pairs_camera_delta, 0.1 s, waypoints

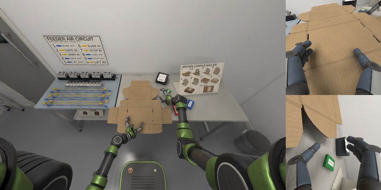R 174 -11 987, -46 -50 73, 9 -85 -52, 69, tips 0 -44 145, 12 42 147, -12 42 146. L -64 219 874, 19 -53 82, 94 33 -1, 109, tips 0 63 146, 12 -63 146, -12 -63 147. Base. Head 0 52. Camera 1645, 0 -61 -79

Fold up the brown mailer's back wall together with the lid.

R: position x=-6 y=-14 z=+9 rotation rx=+3.9 ry=-2.4 rz=-14.3 grip=+1 thumb thumb_x=+0 thumb_y=-1 thumb_z=+0 index index_x=+0 index_y=+0 index_z=+0 middle middle_x=+0 middle_y=+0 middle_z=+0 | L: position x=+0 y=+2 z=+1 rotation rx=-0.2 ry=-0.4 rz=+0.2 grip=+1 thumb thumb_x=+0 thumb_y=+2 thumb_z=-1 index index_x=+0 index_y=+0 index_z=+0 middle middle_x=+0 middle_y=+0 middle_z=+0 | base forward=+0 left=+0 turn_left=+0.0 | head pan=-0.1 tilt=+0.1
